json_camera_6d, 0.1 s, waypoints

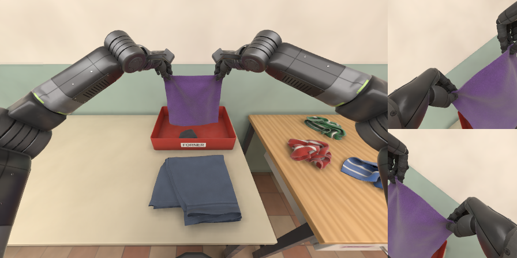R 98 -220 532, -18 34 92, -19 -93 31, 0, tips 16 37 125, 21 52 126, 2 47 125, -13 47 122, -27 49 109. L -103 -219 532, 17 34 92, -18 93 -31, 0, tips 15 -41 124, 21 -51 126, 4 -49 125, -13 -47 121, -28 -49 109. Base. Head 0 34. Camera 541, 0 -77 -64
{"right": {"position": [0.098, -0.220, 0.532], "rotation": [-0.966, 0.121, -0.228, -0.189, -0.932, 0.308], "gripper": 0.000, "thumb": [0.016, 0.037, 0.125], "index": [0.021, 0.052, 0.126], "middle": [0.002, 0.047, 0.125], "ring": [-0.013, 0.047, 0.122], "little": [-0.027, 0.049, 0.109]}, "left": {"position": [-0.103, -0.219, 0.532], "rotation": [0.968, 0.119, -0.219, -0.185, 0.932, -0.311], "gripper": 0.000, "thumb": [0.015, -0.041, 0.124], "index": [0.021, -0.051, 0.126], "middle": [0.004, -0.049, 0.125], "ring": [-0.013, -0.047, 0.121], "little": [-0.028, -0.049, 0.109]}, "base": [0.000, 0.000, 0.000], "head": [-0.001, 0.601]}

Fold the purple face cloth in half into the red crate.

{"right": {"position": [0.100, -0.261, 0.578], "rotation": [-0.966, 0.120, -0.227, -0.186, -0.937, 0.296], "gripper": 0.000, "thumb": [0.019, 0.073, 0.107], "index": [0.019, 0.029, 0.116], "middle": [0.005, 0.038, 0.120], "ring": [-0.013, 0.048, 0.122], "little": [-0.027, 0.049, 0.109]}, "left": {"position": [-0.103, -0.259, 0.578], "rotation": [0.969, 0.116, -0.218, -0.180, 0.936, -0.302], "gripper": 0.000, "thumb": [0.020, -0.074, 0.106], "index": [0.019, -0.030, 0.116], "middle": [0.005, -0.040, 0.120], "ring": [-0.013, -0.048, 0.121], "little": [-0.028, -0.049, 0.109]}, "base": [0.000, 0.000, 0.000], "head": [-0.002, 0.601]}
